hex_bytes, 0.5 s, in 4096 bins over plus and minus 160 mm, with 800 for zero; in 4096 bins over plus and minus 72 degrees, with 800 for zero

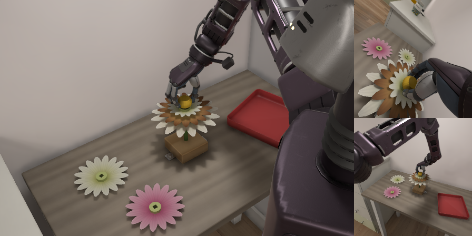R -6 645 842, 0 100 1, -94 1 -34, 28, tips 14 18 104, 20 58 105, 5 58 105, -8 33 50, -18 33 45. Base. Camera 819, -2 64 77, 100 4 0

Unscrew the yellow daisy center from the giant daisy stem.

7F77FB7D07FD8087B0D457ED7FE80080080080080080080080180B7EB7FC80E7F8800800800
